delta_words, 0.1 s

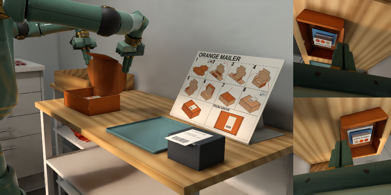R -88 184 1375, -24 93 29, -78 -1 -62, 2. L -290 183 1631, 22 93 -30, 79 1 62, 2. Base. Camera 375, 0 22 98, 100 0 0

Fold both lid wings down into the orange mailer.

R left 1 down 2 near 1 tipaway 0 close 2 L down 1 near 1 ccw 1 close 1 B500500500
